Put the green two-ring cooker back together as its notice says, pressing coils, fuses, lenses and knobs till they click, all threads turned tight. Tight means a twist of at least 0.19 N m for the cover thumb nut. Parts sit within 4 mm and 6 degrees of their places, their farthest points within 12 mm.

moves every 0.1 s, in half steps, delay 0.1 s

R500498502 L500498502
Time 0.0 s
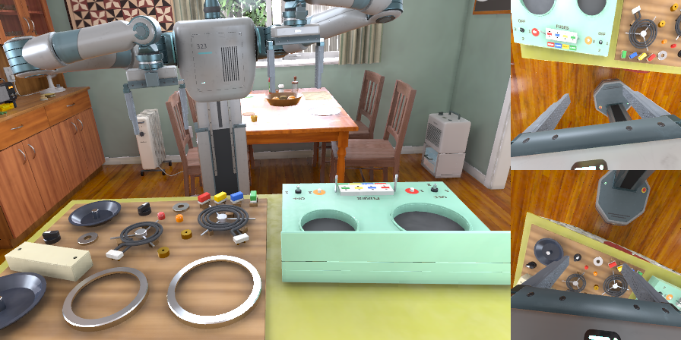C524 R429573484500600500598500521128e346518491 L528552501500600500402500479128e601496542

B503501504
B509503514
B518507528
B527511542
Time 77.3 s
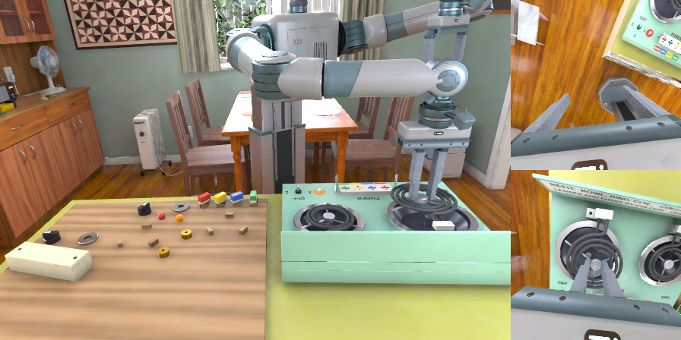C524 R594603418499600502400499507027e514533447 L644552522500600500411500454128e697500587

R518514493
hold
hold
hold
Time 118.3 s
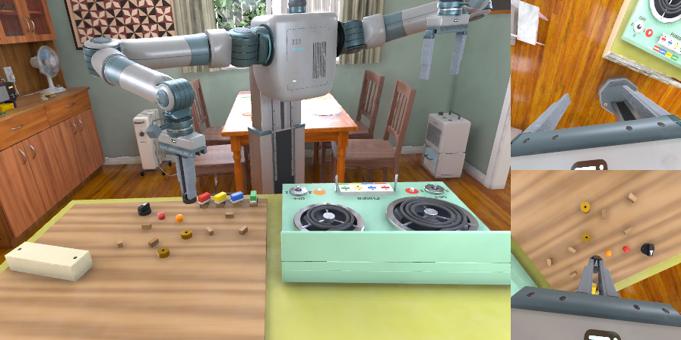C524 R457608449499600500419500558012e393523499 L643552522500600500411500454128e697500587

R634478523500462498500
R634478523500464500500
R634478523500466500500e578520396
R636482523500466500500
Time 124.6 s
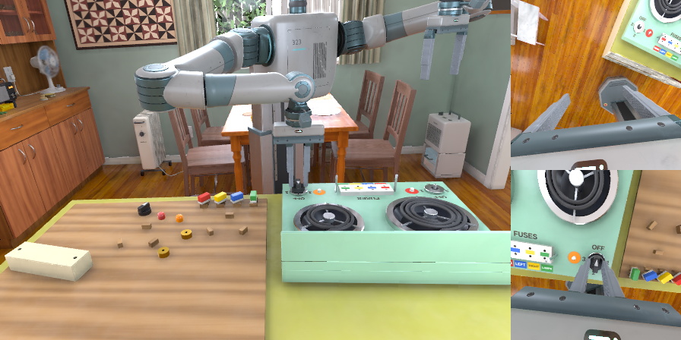C524 R525609460500600500400500506028e440536455 L644552522500600500411500454128e697500587

R489456502
R467460500500502500500
R437472499500506500500
R405486499500508500500
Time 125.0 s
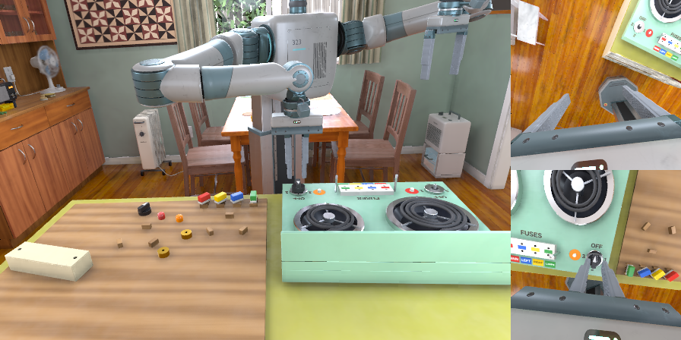C524 R522602459500600500400500506028e435533458 L644552522500600500411500454128e697500587

R379492496500510500500
R366496498500512500500
R360496497500514500500
R362496499500516500500
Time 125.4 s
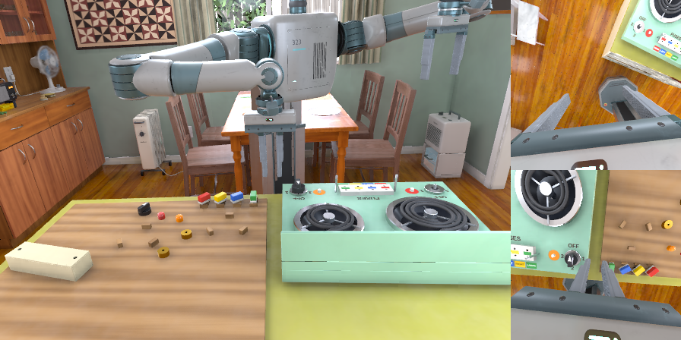C524 R501601458500600500401500513028e414530473 L643551522500600500411500454128e697500587

R362498501500516502500
R363498505500516502500
R361498505500516502500
R362498509500518500500
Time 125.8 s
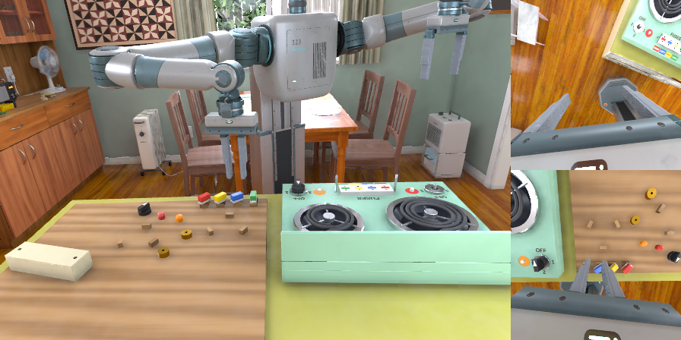C524 R476601458500600500402500522028e396524494 L643552522500600500411500454128e697500587

R362498511500518500500e437472621
R361498513500516502500e448476618
R363500514500516502500e459480610
R363504515500516502500e466478608
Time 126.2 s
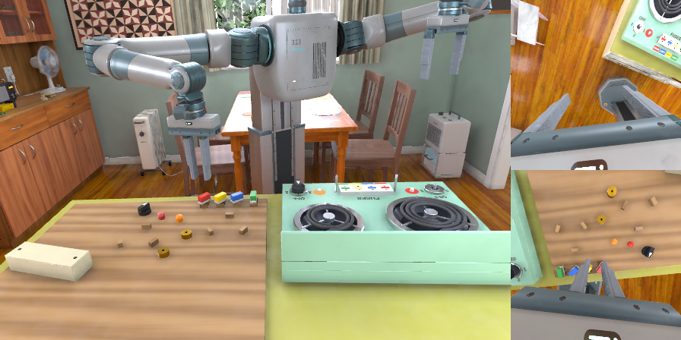C524 R452601459500600500405500532028e386519516 L643551522500600500411500454128e697500587

R364508520500514502500e473478603
R368516520500514500500e481480590
R372528521500512500500e485484581
R387542518500510502500e492490555
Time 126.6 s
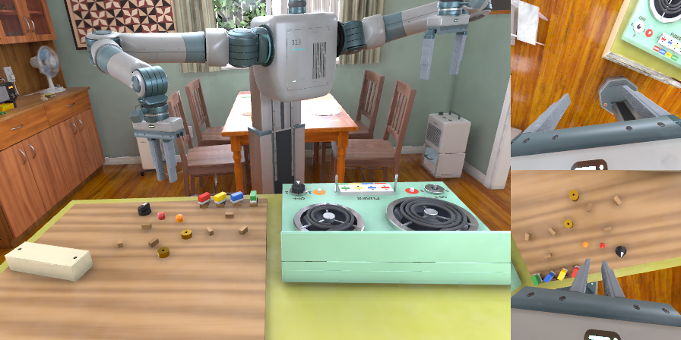C524 R428603462501600500409501540028e382516533 L643552522500600500411500454128e697500587

R408558516500508502500e496496532
R437560513e497500514
R466552508
R487534504
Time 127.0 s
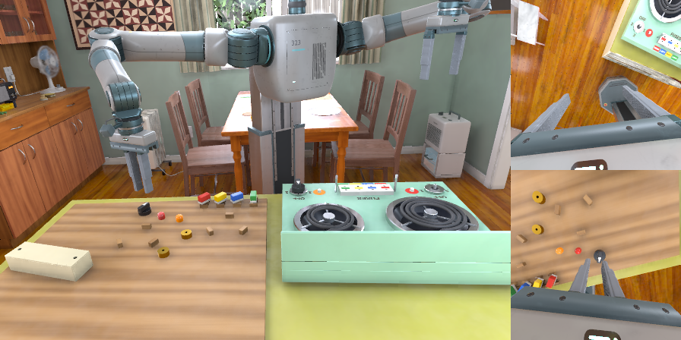C524 R413613464500600501410500544028e381515537 L643551522500600500411500454128e697500587

hold
hold
hold
hold
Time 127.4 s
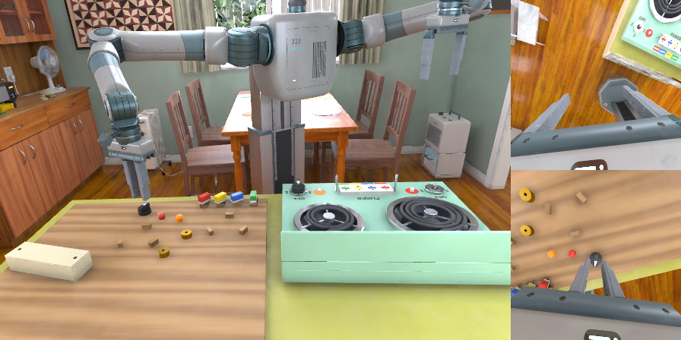C524 R412616464500600500410500544028e381515536 L643552522500600500411500454128e697500587

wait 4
R501516504
R501532504498502500500
R502538502
R502534502
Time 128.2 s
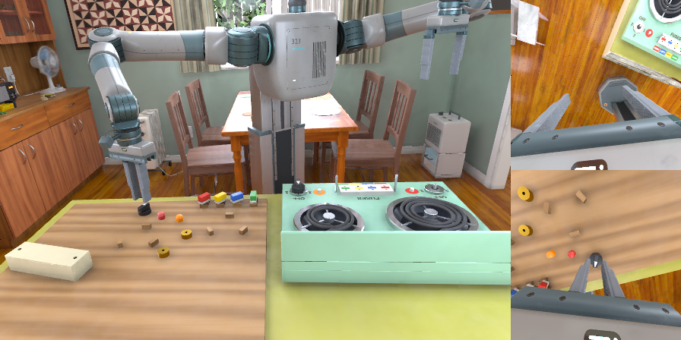C524 R412620464500600500411500545028e381516535 L643552522500600500411500454128e697500587

R502528502
R502524502
hold
R499506504
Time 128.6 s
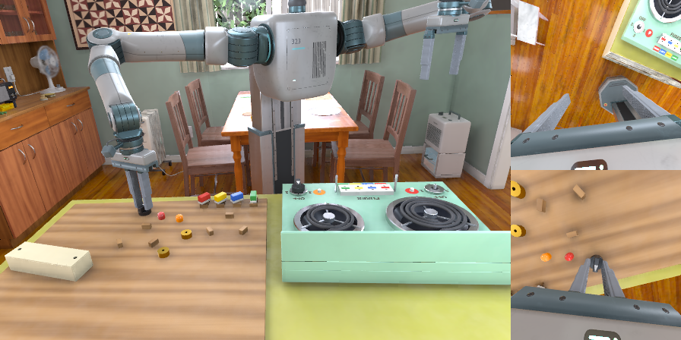C524 R412625464500600500411500545028e382516532 L643552522500600500411500454128e697500587

hold
hold
hold
R502498502500500500472
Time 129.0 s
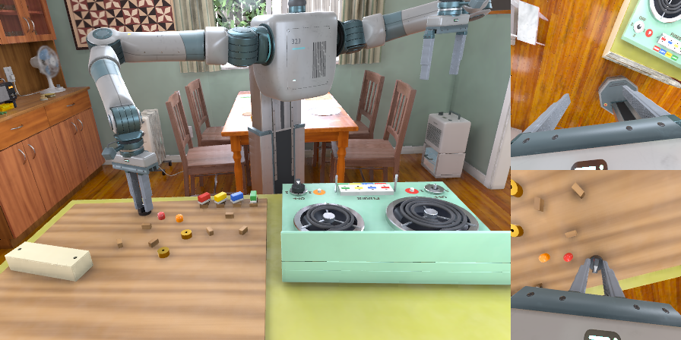C524 R412626464500600500411500545028e382516533 L643552522500600500411500454128e697500587

hold
hold
hold
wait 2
R500486502e499504508
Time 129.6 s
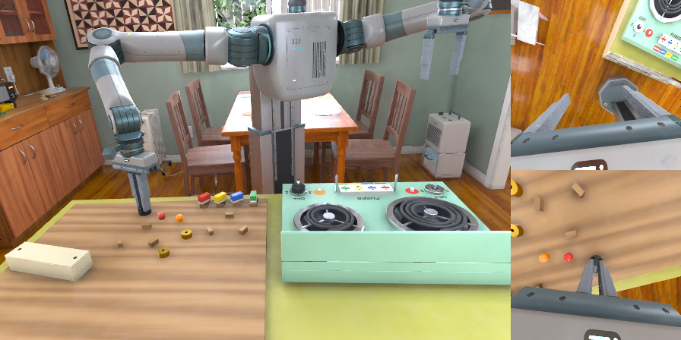C524 R412626464500600500411500545012e382516532 L643552522500600500411500454128e697500587

R502468502e500502510
R508438501500498500500e498496520
R518412501500494500500e498492522
R541390499500486500500e499490514
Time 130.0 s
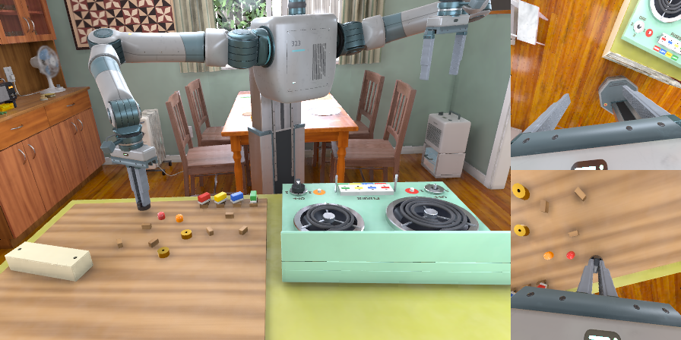C524 R413617464500600500410500544012e381516536 L643551522500600500411500454128e697500587

R564384497500478500500e500494500
R590396496502468500500e503500474
R611414494502460500500e505506450
R629438493502450500500e512512421
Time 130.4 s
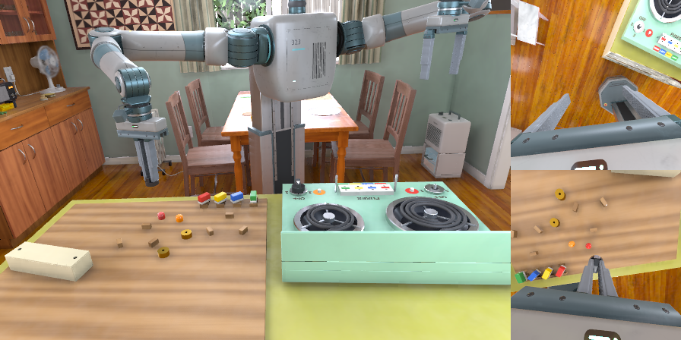C524 R427599463500600500404500528012e382515534 L643552522500600500411500454128e697500586

R642456493500442500500e520516402
R650474493500434500500e530522381
R654484494500428498500e540528369
R654492494500424498500
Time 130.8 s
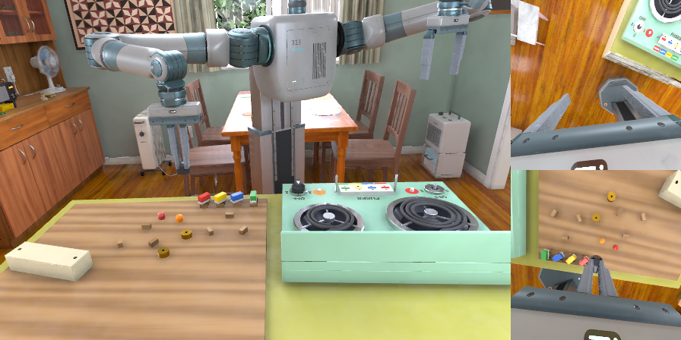C524 R452593462499600500401499490012e386519515 L643552522500600500411500454128e697500586

R654496494500422498500
R654498494500418498500
R654498494500416500500
R654498494500414500500
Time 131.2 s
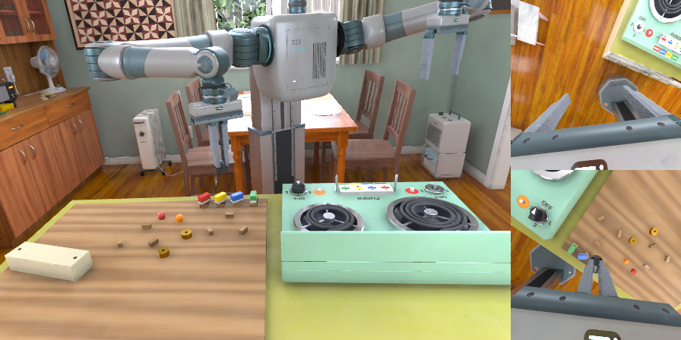C524 R479593460500600500417500444012e400525489 L643552522500600500411500454128e697500587

R654498492500412500500e621530360
R654498492500412498500e631524372
R654498494500410498500e637518383
R654496494500410498500e650516393
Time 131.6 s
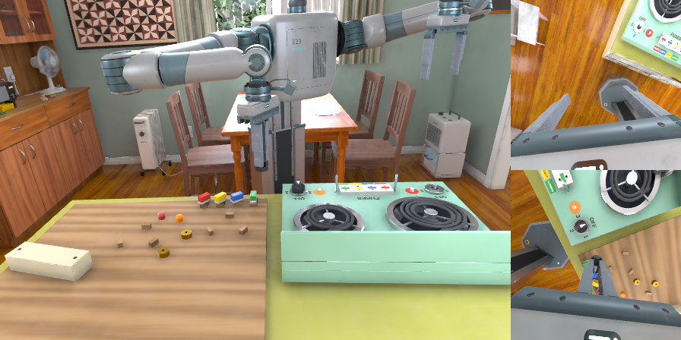C524 R506593459500600500458500409012e422529466 L644552522500600500411500454128e697500587

R654498494500410500500
R654496492500410500500
R652498493498410498500
R652498493498412498500
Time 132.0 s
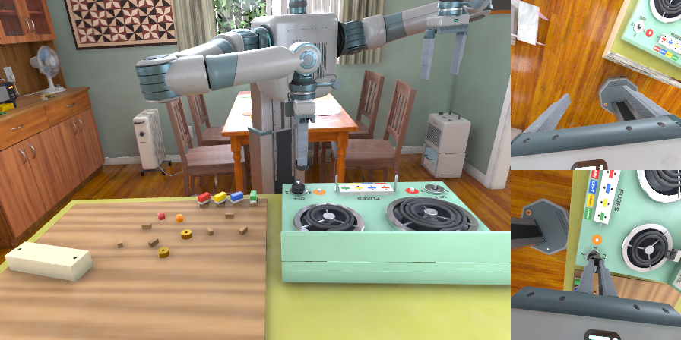C524 R534593457499600501513501401012e450532450 L644552522500600500411500454128e697500587

R652498493498412498500
R652498491500414498500e654498467
R652498491500416498500
R652498491498420498500
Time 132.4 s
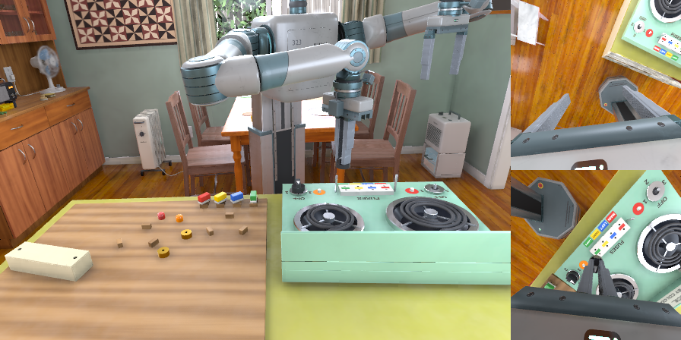C524 R561593456499600501561501421012e477532444 L644552522500600500411500454128e697500587

R652498491498424498500
R650500491498426498500
R650504491498430500500
R650510491498434498500
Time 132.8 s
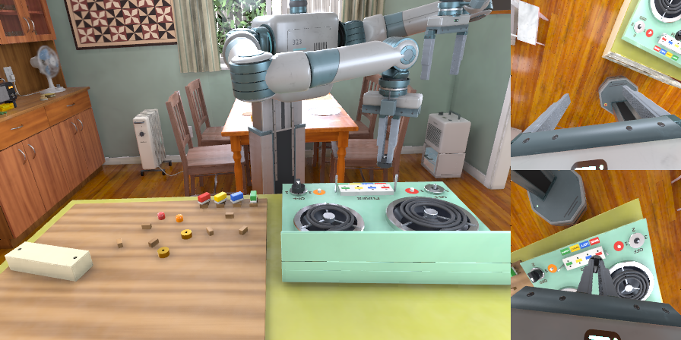C524 R588593454499600501590501456012e504531445 L644552523500600500411500454128e697500587

R646518490498440498500
R628532491498452498500
R603544491498464498500
R564546494498476498500
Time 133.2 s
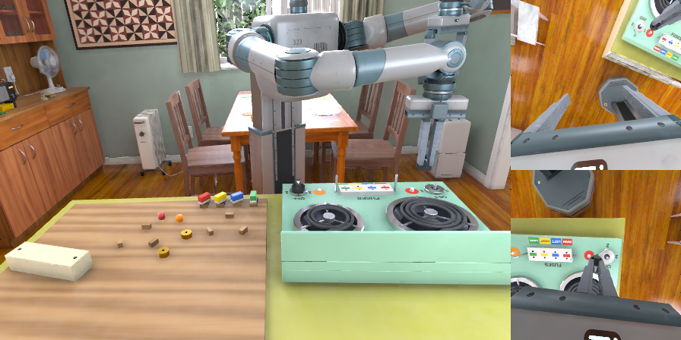C524 R612598453499600501599501487012e527533451 L644552523500600500411500454128e697500587

R534538494
R511522496
R498510498
hold
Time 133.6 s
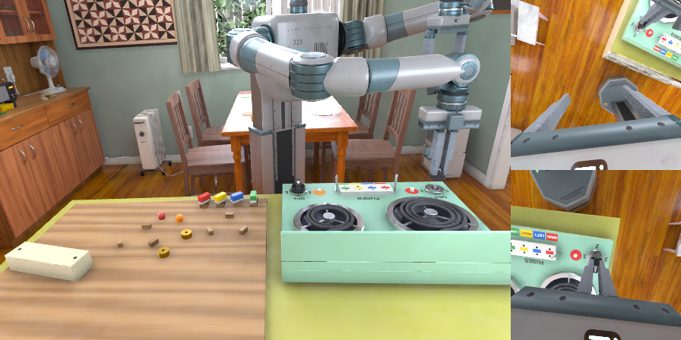C524 R617603453500600500600500492012e531535453 L644552523500600500411500454128e697500587

hold
hold
hold
hold
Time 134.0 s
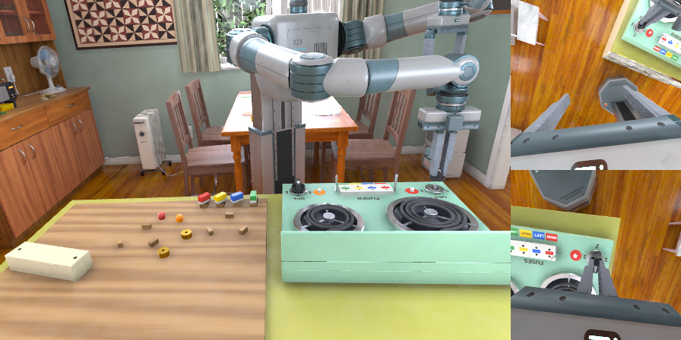C524 R616603453500600500600500492012e531535453 L644552523500600500411500454128e697500587

hold
R494498501
hold
R494498501
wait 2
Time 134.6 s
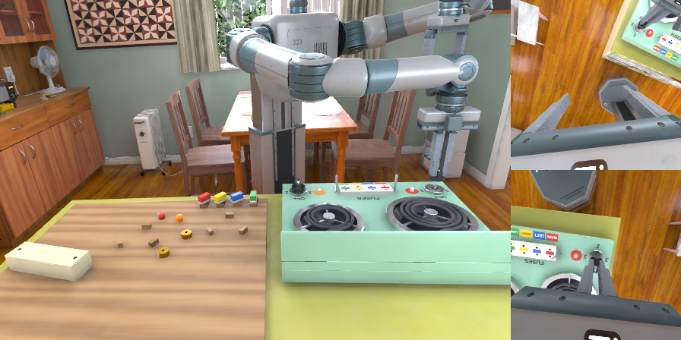C524 R616604453500600500600500492012e531535453 L644552523500600500411500454128e697500587

hold
R498510500
R498522500
R498526502
R498522502
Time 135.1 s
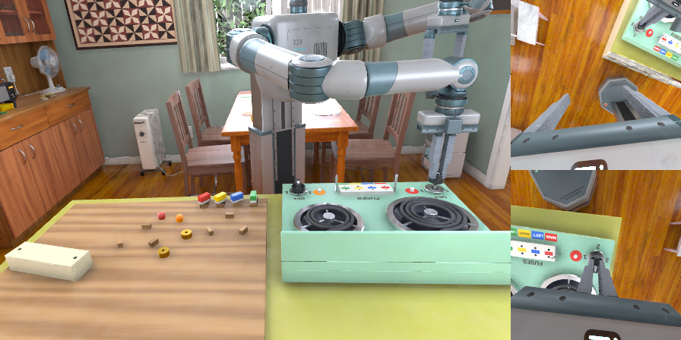C524 R616607452500600500600500492012e531537453 L644552523500600500411500454128e697500587

R498518502
R496520501
R496524501
R498528502
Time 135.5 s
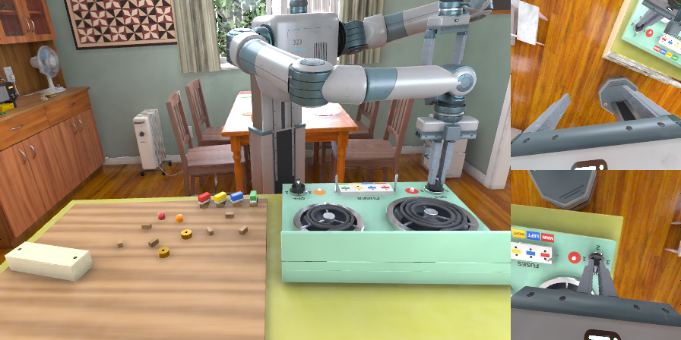C524 R616610452500600500600500492012e531539454 L644552523500600500411500454128e697500587

R496536501
R496546501
R496548501
hold
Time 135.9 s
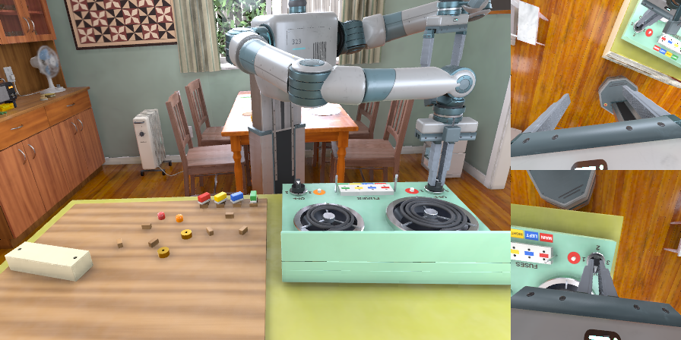C524 R616610452500600500600500492012e531539454 L643551523500600500411500454128e697500587

hold
R496534501
R496522501
R496508501
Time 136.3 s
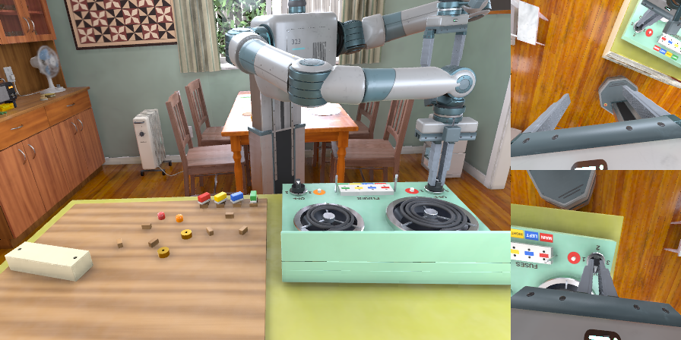C524 R616610452500600500600500492012e531539454 L644552523500600500411500454128e697500586

R496496501
R496494501
hold
hold
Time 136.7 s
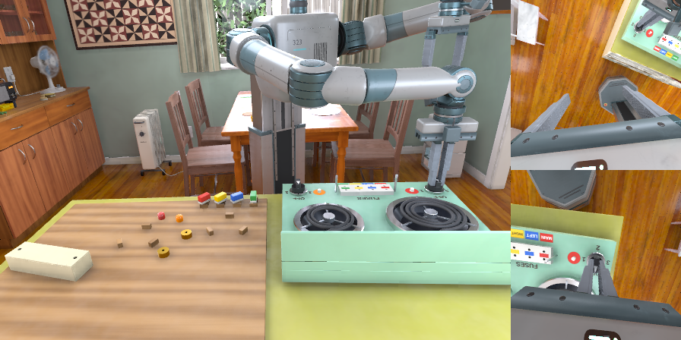C524 R616610452500600500600500492012e531539454 L644552522500600500411500454128e697500587

hold
hold
R496498501
hold
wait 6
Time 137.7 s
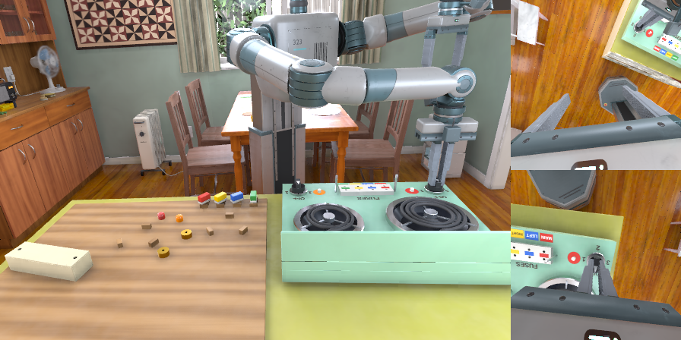C524 R616610452500600500600500492012e530539454 L644552523500600500411500454128e697500587

R496498501500500500522
hold
R498498502
hold
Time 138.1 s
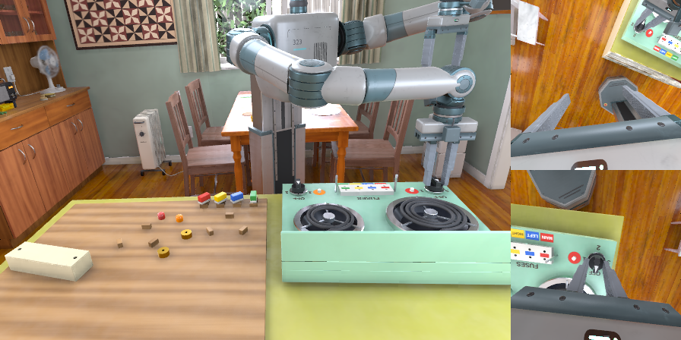C524 R616610452500600500600500492034e530539453 L644552523500600500411500454128e697500587

hold
R498496502
R498494502
R496484501
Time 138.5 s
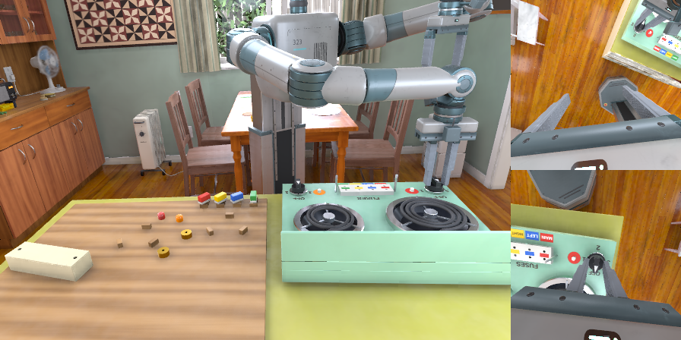C524 R616610452500600500600500492034e531539454 L644552523500600500411500454128e697500587

R496474501
R492456501
R484436501500502500500
R459430501500506500500
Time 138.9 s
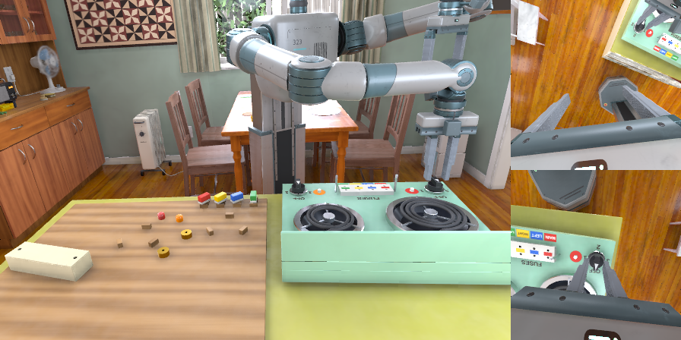C524 R615603452500600500600500491034e529535453 L644552523500600500411500454128e697500587

R431442501500512500500
R400462502500518500500
R380482500500524500500
R367494502500528500500
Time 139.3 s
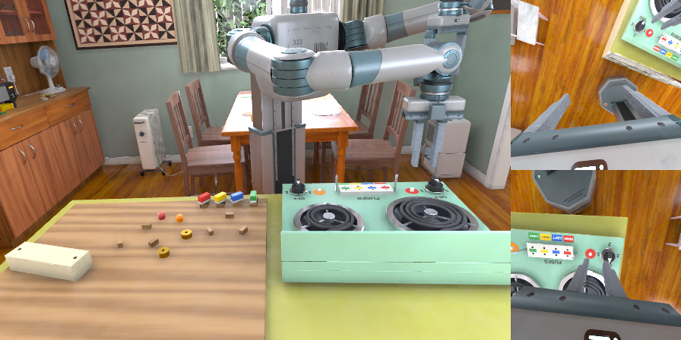C524 R601596452501600499598499482034e515532447 L644552523500600500411500454128e697500587

R364500501502530502500
R363500503502532502500
R363500503502534502500
R363500503502536500500
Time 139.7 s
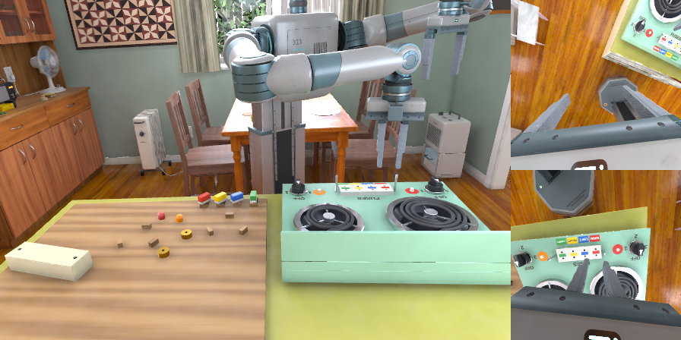C524 R577596452500600499593500464034e492532444 L644552523500600500411500454128e697500587

R364500501502538500500
R364498501502538500500
R364498501502540500500
R365500502502540502500
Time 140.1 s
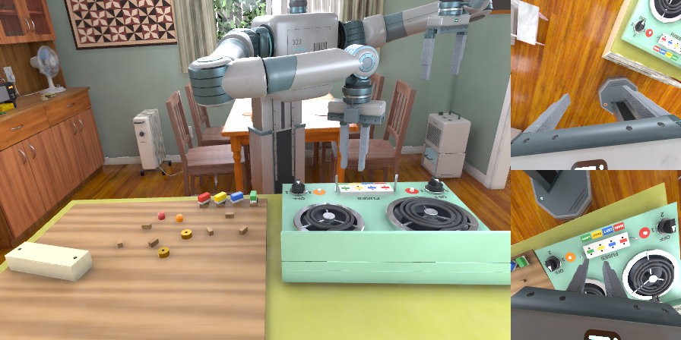C524 R553595452501600500582499443034e468533445 L644552522500600500411500454128e697500587

R365500502500540502500
R365498502500542502500
R365498502500542500500
R365498502502542500500e375488558
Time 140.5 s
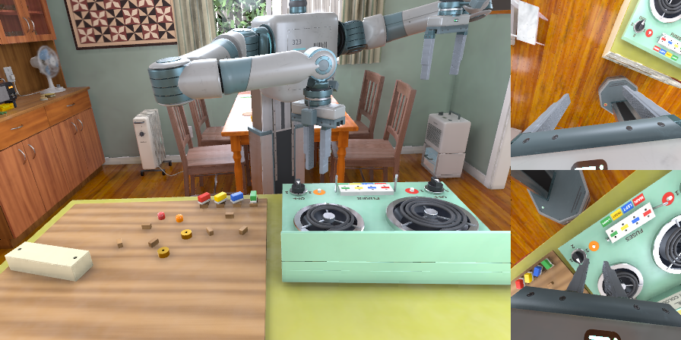C524 R530596452500600499565499424034e445533453 L644552522500600500411500454128e697500587

R365500504502540500500e378486567
R365498502500540502500e381484574
R367498504500540502500e386484581
R367498502500540500500e388480589
